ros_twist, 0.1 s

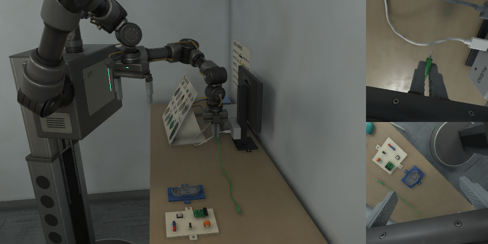R 305 -97 412, 0 0 -100, -97 23 0, 110. L 501 366 86, 0 0 -100, 96 28 0, 8. Base. Camera 745 -1138 755, -24 90 -37, 97 24 -4

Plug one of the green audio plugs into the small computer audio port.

right_twist: {linear: {x: 0.000, y: 0.000, z: 0.000}, angular: {x: 0.00, y: 0.00, z: 0.00}}
right_gripper: {position: 0.110}
left_twist: {linear: {x: 0.014, y: 0.157, z: 0.083}, angular: {x: 0.00, y: 0.00, z: -0.50}}
left_gripper: {position: 0.000}
cmd_vel: {linear: {x: 0.000, y: 0.000}, angular: {z: 0.00}}
